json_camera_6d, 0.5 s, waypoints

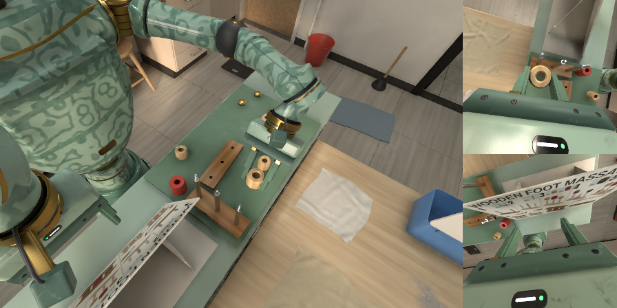R -206 126 339, -4 55 84, -58 67 -47, 80. L 53 54 529, -34 83 44, -83 -49 28, 38. Base. Camera 1552, 4 -55 -84
{"right": {"position": [-0.206, 0.126, 0.339], "rotation": [0.817, 0.502, -0.284, -0.575, 0.671, -0.468], "gripper": 0.080}, "left": {"position": [0.053, 0.054, 0.529], "rotation": [-0.446, 0.265, -0.855, -0.827, -0.488, 0.280], "gripper": 0.038}, "base": [0.000, 0.000, 0.000]}

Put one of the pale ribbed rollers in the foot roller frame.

{"right": {"position": [-0.206, 0.126, 0.339], "rotation": [0.817, 0.501, -0.286, -0.575, 0.671, -0.467], "gripper": 0.080}, "left": {"position": [0.027, 0.087, 0.510], "rotation": [-0.446, 0.264, -0.855, -0.827, -0.486, 0.281], "gripper": 0.000}, "base": [0.000, 0.000, 0.000]}
